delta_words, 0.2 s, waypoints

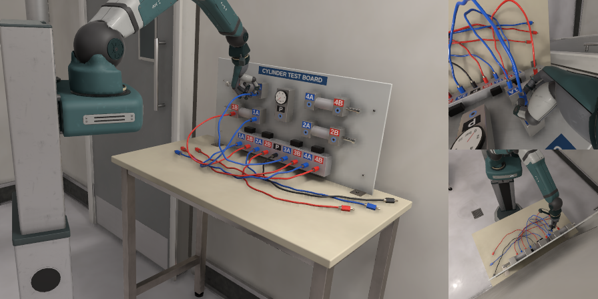R 128 288 1564, 74 66 8, -62 64 46, 4, tips 18 33 107, 18 58 108, 6 45 62. Base. Camera 1396, 2 31 95, 100 -5 0

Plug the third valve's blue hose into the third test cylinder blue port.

R right 6 up 1 away 6 tipaway 0 close 4t501518490i504482487m500500500 B500500500
